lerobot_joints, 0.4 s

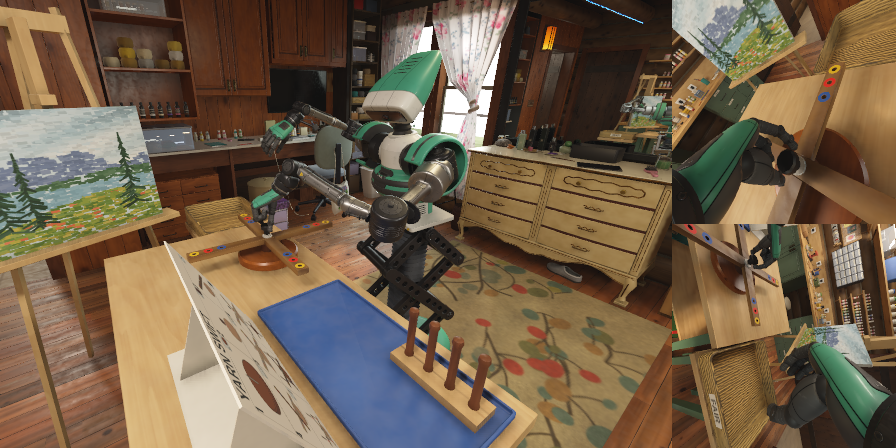R joints 87 103 -55 124 97 -63 -31, 439 -391 279, 37 -34 -87, 69 72 1, 53, tips 15 13 124, 21 80 126, 4 81 125, -12 81 122, -27 83 109. L joints 76 31 -64 101 51 -76 35, 559 25 117, 1 1 -100, -90 44 0, 10, tips -6 -30 124, 35 -65 126, 7 -45 69, -10 -41 62, -22 -41 56. Torso joints 232. Base. Camera 707 1015 536, -34 -86 -39, -93 37 1
{"right_j1.pos": 87.2, "right_j2.pos": 102.7, "right_j3.pos": -54.7, "right_j4.pos": 123.9, "right_j5.pos": 96.7, "right_j6.pos": -63.4, "right_j7.pos": -30.9, "right_grip.pos": 55, "right_thumb_x.pos": 15.0, "right_thumb_y.pos": 12.8, "right_thumb_z.pos": 124.4, "right_index_x.pos": 20.8, "right_index_y.pos": 80.2, "right_index_z.pos": 125.6, "right_middle_x.pos": 3.8, "right_middle_y.pos": 80.8, "right_middle_z.pos": 125.4, "right_ring_x.pos": -12.5, "right_ring_y.pos": 80.6, "right_ring_z.pos": 121.9, "right_little_x.pos": -27.3, "right_little_y.pos": 83.1, "right_little_z.pos": 109.3, "left_j1.pos": 75.6, "left_j2.pos": 31.3, "left_j3.pos": -64.0, "left_j4.pos": 100.7, "left_j5.pos": 50.8, "left_j6.pos": -76.5, "left_j7.pos": 35.3, "left_grip.pos": 11, "left_thumb_x.pos": -5.9, "left_thumb_y.pos": -29.6, "left_thumb_z.pos": 124.2, "left_index_x.pos": 35.1, "left_index_y.pos": -64.8, "left_index_z.pos": 125.5, "left_middle_x.pos": 6.5, "left_middle_y.pos": -44.7, "left_middle_z.pos": 69.0, "left_ring_x.pos": -9.6, "left_ring_y.pos": -41.2, "left_ring_z.pos": 62.2, "left_little_x.pos": -21.6, "left_little_y.pos": -40.8, "left_little_z.pos": 55.9, "t1.pos": 232.3, "forward.pos": 0.0, "left.pos": 0.0, "turn_left.pos": 0.0}

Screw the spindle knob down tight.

{"right_j1.pos": 87.2, "right_j2.pos": 102.6, "right_j3.pos": -54.7, "right_j4.pos": 123.9, "right_j5.pos": 96.7, "right_j6.pos": -63.4, "right_j7.pos": -30.9, "right_grip.pos": 55, "right_thumb_x.pos": 15.1, "right_thumb_y.pos": 12.3, "right_thumb_z.pos": 123.6, "right_index_x.pos": 20.8, "right_index_y.pos": 80.2, "right_index_z.pos": 125.7, "right_middle_x.pos": 3.8, "right_middle_y.pos": 81.0, "right_middle_z.pos": 125.2, "right_ring_x.pos": -12.5, "right_ring_y.pos": 80.8, "right_ring_z.pos": 121.9, "right_little_x.pos": -27.2, "right_little_y.pos": 82.5, "right_little_z.pos": 109.3, "left_j1.pos": 75.6, "left_j2.pos": 31.3, "left_j3.pos": -64.0, "left_j4.pos": 100.7, "left_j5.pos": 50.9, "left_j6.pos": -76.4, "left_j7.pos": 35.2, "left_grip.pos": 27, "left_thumb_x.pos": 14.7, "left_thumb_y.pos": -18.9, "left_thumb_z.pos": 124.7, "left_index_x.pos": 14.7, "left_index_y.pos": -75.1, "left_index_z.pos": 125.8, "left_middle_x.pos": 6.5, "left_middle_y.pos": -44.8, "left_middle_z.pos": 68.3, "left_ring_x.pos": -9.6, "left_ring_y.pos": -41.2, "left_ring_z.pos": 62.4, "left_little_x.pos": -21.4, "left_little_y.pos": -40.8, "left_little_z.pos": 55.9, "t1.pos": 232.3, "forward.pos": 0.0, "left.pos": -0.1, "turn_left.pos": 0.0}
